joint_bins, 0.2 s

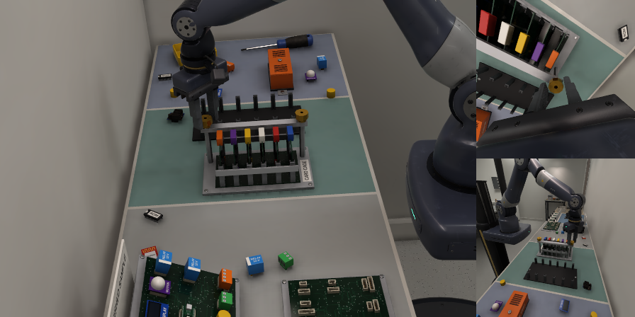R joints 13 47 69 0 64 -153, 579 -122 121, 0 0 -100, 65 76 0, 34. Torso joints 541. Base. Camera 379 1044 865, 10 -80 -59, -100 -7 -7

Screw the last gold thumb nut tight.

128 128 128 128 127 128 56 128 128 128 128
